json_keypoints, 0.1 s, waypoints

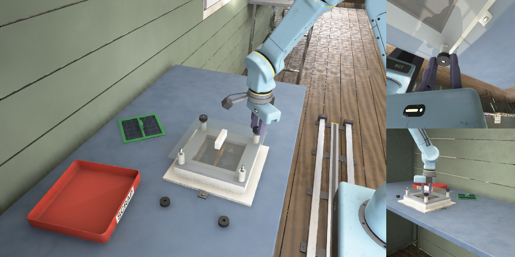R 435 -168 98, -1 0 -100, 71 -71 -1, 25. Base. Camera 337 546 585, 31 -75 -58, -92 -38 0
{"arm": {"points": [435.7, -168.5, 218.1, 418.7, -151.9, 98.3, 450.9, -184.0, 97.9]}, "base": [0.0, 0.0, 0.000]}

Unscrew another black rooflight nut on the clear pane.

{"arm": {"points": [440.0, -165.0, 216.1, 429.2, -161.3, 96.3, 448.5, -166.5, 96.0]}, "base": [0.0, 0.3, 0.000]}
